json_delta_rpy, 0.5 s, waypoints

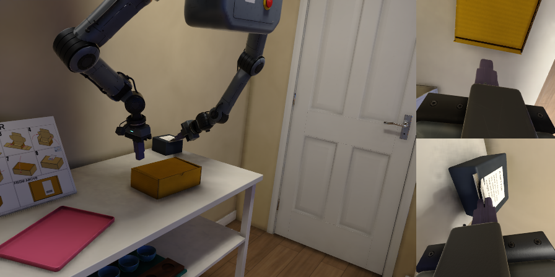R 519 -346 94, 82 -2 -58, 58 -2 82, 0. L 269 119 155, 0 -18 -98, -100 0 0, 0. Base. Camera -756 1009 610, 60 -75 -26, -76 -64 9

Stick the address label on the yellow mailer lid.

{"right": {"position": {"x": -24.7, "y": 4.1, "z": 58.8}, "grip": 0.01}, "base": {"forward": 0.0, "left": -0.1, "turn_left": 0.0}}
